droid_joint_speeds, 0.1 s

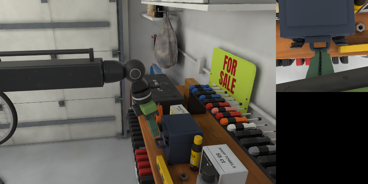R joints 91 296 0 -73 169, 39 -890 109, 0 -29 -96, -98 -17 5, 3. Torso joints 834. Camera -609 -743 565, 91 -12 -40, -13 -99 -1

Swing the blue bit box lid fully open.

[-0.01, 0.165, 0.00, -0.45, -0.05, 0.94, 0.000]
